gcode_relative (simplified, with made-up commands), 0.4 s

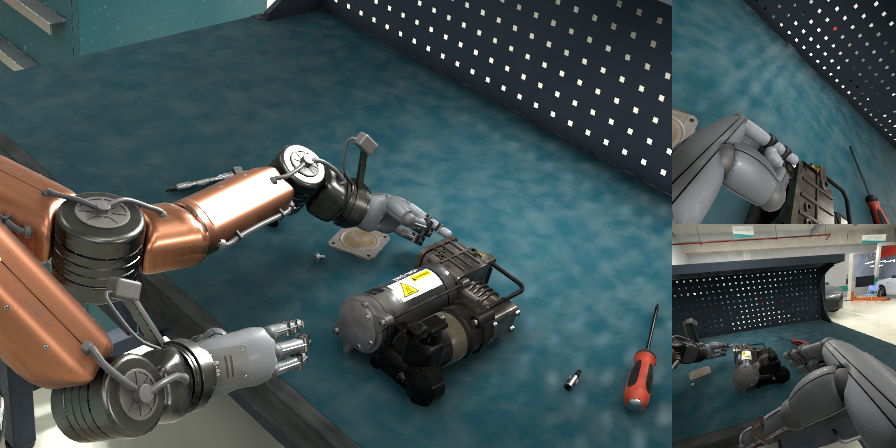R 503 -85 177, -4 86 -51, 97 15 18, 81, tips 13 -10 103, 18 89 104, 3 90 105, -11 90 102. L 711 297 80, 92 -36 -17, -25 -85 46, 0, tips 18 -37 67, 14 -45 106, 5 -37 63, -9 -34 56. Camera 591 -946 874, -1 84 -54, 99 8 9

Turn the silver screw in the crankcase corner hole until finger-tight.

T1 G91 G1 X-0.6 Y-0.8 Z0.0
T2 G91 G1 X1.7 Y2.3 Z-9.7 A-0.1 B-0.1 C0.4 S0.0
T2 M100 (index) 0.9 2.1 -0.6
